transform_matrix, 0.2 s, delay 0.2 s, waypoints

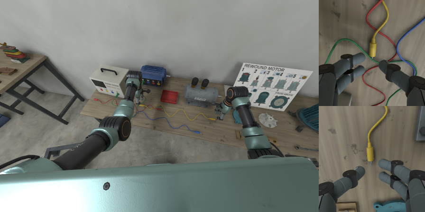R 455 -425 70, -1 -3 -100, 96 -27 0, 21, tips 0 -19 145, 12 18 146, -12 18 147. L 606 116 69, 0 4 -100, -99 17 0, 21, tips 0 20 146, 12 -18 147, -12 -19 147. Base. Camera 123 -5 742, 54 -3 -84, -5 -100 0
right matrix: 0.266 0.964 -0.010 0.455 0.963 -0.266 -0.032 -0.425 -0.033 -0.001 -0.999 0.070; gripper: 0.021; thumb: 0.000 -0.019 0.145; index: 0.012 0.018 0.146; middle: -0.012 0.018 0.147
left matrix: -0.165 -0.986 0.003 0.606 -0.986 0.165 0.037 0.116 -0.037 0.003 -0.999 0.069; gripper: 0.021; thumb: 0.000 0.020 0.146; index: 0.012 -0.018 0.147; middle: -0.012 -0.019 0.147
base: 0.000 0.000 0.000

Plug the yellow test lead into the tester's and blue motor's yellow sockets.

right matrix: 0.260 0.966 -0.011 0.456 0.965 -0.260 -0.034 -0.415 -0.035 -0.002 -0.999 0.049; thumb: 0.000 -0.020 0.146; index: 0.012 0.019 0.146; middle: -0.012 0.019 0.147
left matrix: -0.178 -0.984 0.004 0.604 -0.984 0.178 0.031 0.110 -0.031 0.002 -1.000 0.049; index: 0.012 -0.019 0.146; middle: -0.012 -0.018 0.146
base: 0.000 0.001 0.000
